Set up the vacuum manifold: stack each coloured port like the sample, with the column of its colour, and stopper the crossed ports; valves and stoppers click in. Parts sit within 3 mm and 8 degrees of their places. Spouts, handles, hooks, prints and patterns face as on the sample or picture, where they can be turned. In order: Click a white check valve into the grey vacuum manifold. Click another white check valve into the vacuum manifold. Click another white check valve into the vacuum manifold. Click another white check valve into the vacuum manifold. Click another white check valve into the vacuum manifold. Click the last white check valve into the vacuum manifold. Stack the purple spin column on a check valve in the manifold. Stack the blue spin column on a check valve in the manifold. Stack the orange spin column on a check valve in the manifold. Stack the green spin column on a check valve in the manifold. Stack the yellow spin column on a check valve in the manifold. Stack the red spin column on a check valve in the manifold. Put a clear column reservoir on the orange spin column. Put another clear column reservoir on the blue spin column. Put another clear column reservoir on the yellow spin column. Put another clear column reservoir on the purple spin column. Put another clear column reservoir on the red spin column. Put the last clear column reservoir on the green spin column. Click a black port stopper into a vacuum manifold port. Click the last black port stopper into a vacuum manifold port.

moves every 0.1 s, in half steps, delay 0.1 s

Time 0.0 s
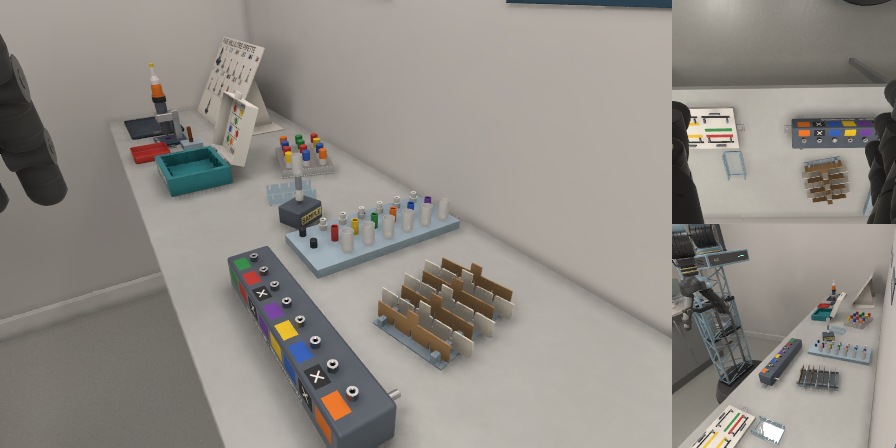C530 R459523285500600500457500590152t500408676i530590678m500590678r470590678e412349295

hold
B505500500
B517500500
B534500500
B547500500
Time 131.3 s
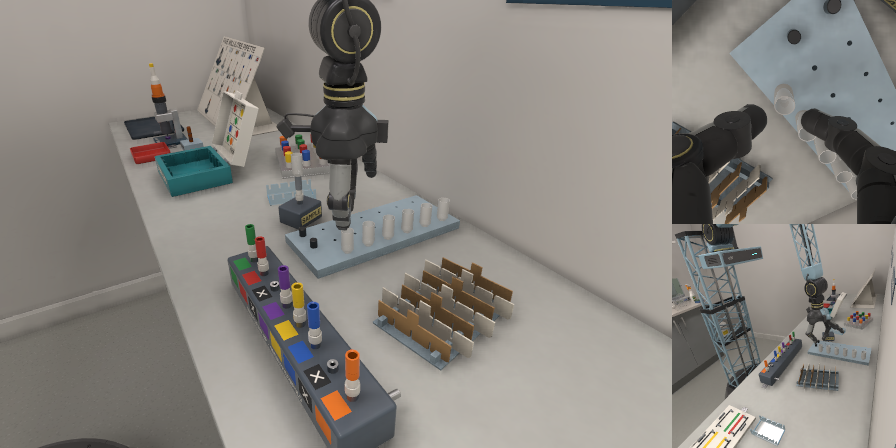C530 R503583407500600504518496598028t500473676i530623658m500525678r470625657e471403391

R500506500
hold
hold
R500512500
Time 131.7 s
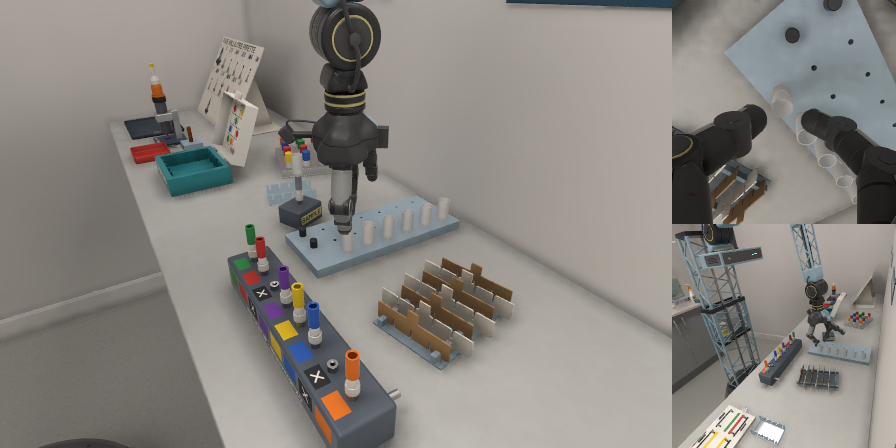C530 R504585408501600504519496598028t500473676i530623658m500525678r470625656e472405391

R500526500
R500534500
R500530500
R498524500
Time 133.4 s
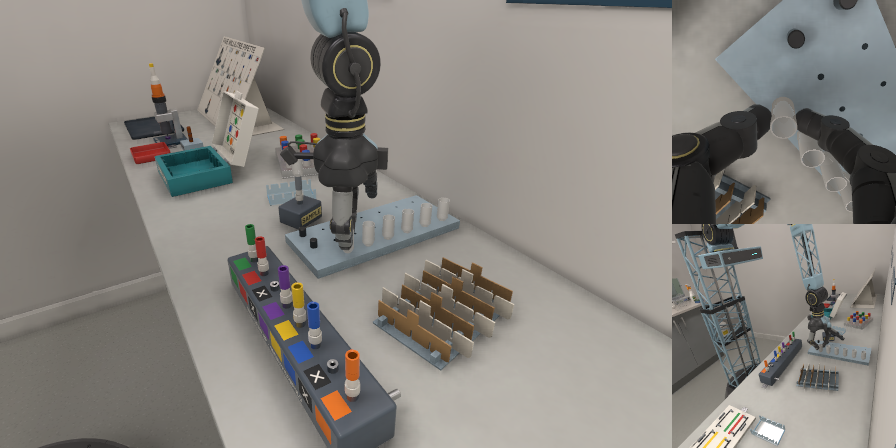C530 R504593408501600504519496598016t500479676i530620661m500518677r470622659e473413392

R500456490t500516494i500493505m500477490r500492506
R499452477i500496503r500492506
R498452450i500499501r500492506
R499454428r500492505
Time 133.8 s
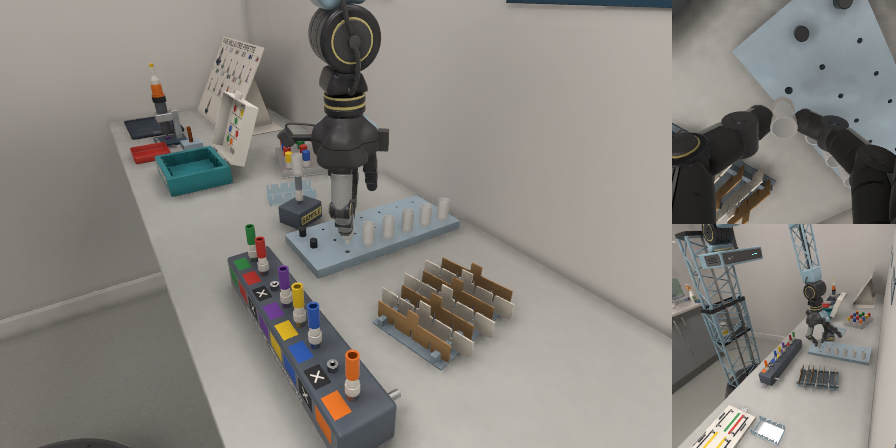C530 R504584405501600504519496598015t500480675i530608671m500518677r470613666e472405389

R497458411i500501499r500492505
R499462405r500492505
R497464403i500499500r500492505
R497466404i500497502r500494503
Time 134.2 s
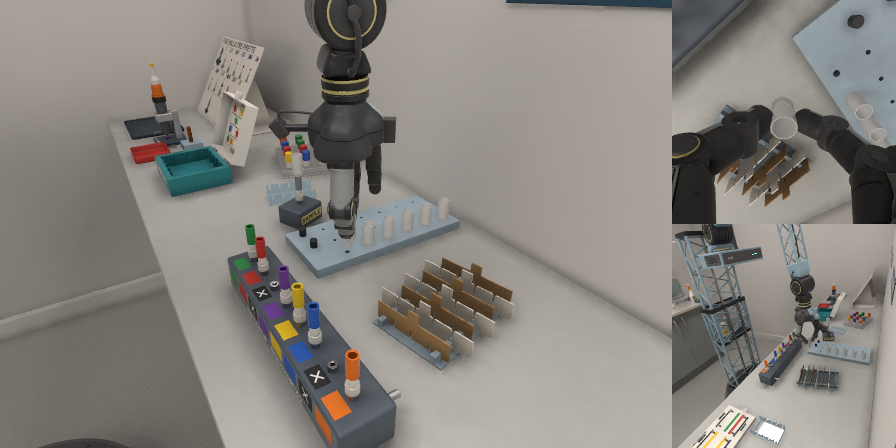C530 R504575386501600504519496598015t500480675i530608670m500518677r470604672e474396375

R499466405i500495503r500497501
R499466405
R497468403r500497501
R497468403
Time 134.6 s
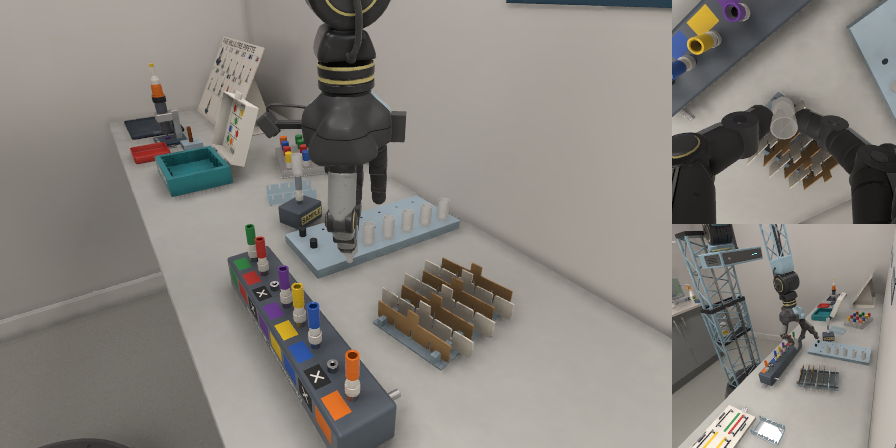C530 R503568366501600504518496598015t500480675i530604673m500518677r470599674e474388358

R497470403i500498501r500496502
R497472403
R497474403
R497478403i500498501
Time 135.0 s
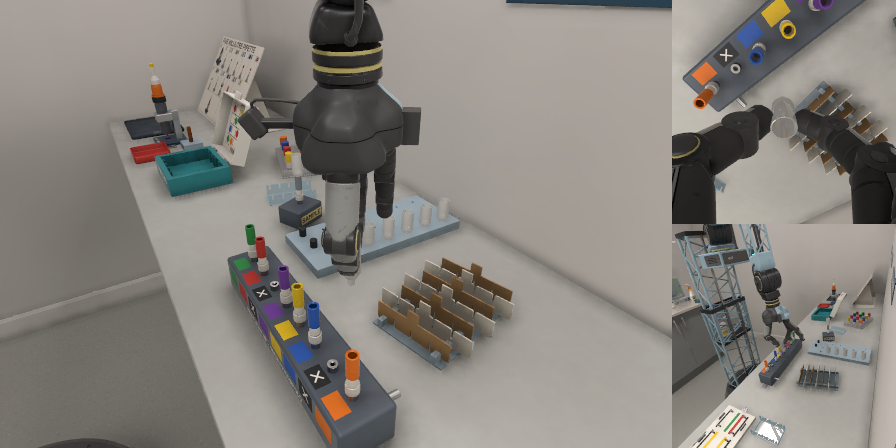C530 R503562346501600504518496598015t500480675i530602673m500518677r470595676e472382341

R498486409e486490431
R499496419e488498439
R499508444i500498501e496510458
R498516467e502516476
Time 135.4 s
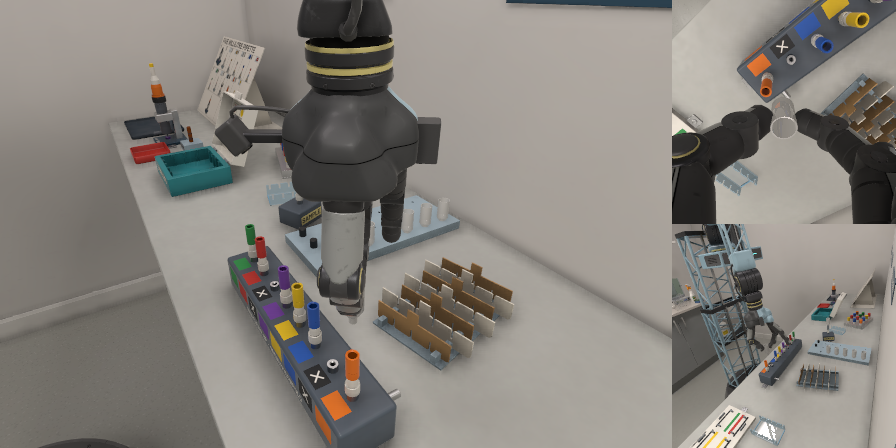C530 R503560328501600504519496598015t500480675i530601674m500518677r470595677e469380325

R499512487e504512493
Re502504500
hold
hold
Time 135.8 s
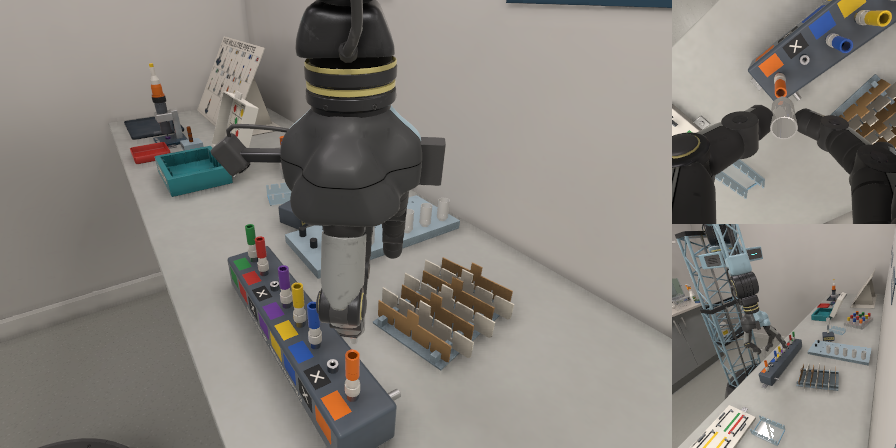C530 R503562325501600504519496598015t500480675i530599675m500518677r470595677e469382322

R500510500
R500518498
R500520498
R500516500
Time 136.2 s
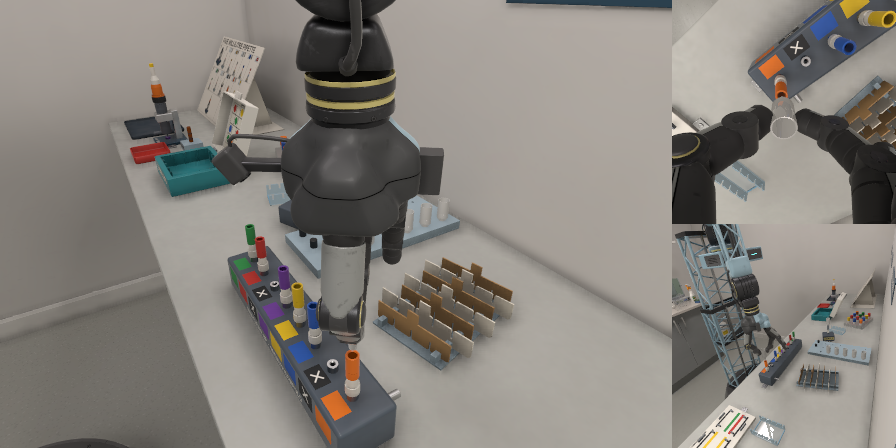C530 R503564325501600504519496598015t500480675i530599675m500518677r470595677e470384322

R498514500
R498514500
R500516500
R500520502
